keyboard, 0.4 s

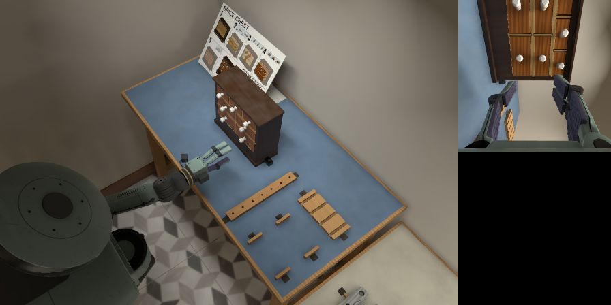R -16 1198 843, 81 1 59, 0 -100 0, 69. Base. Camera 1339, 0 82 58, 100 0 0

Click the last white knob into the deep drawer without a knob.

> a3 r6 s7 z51
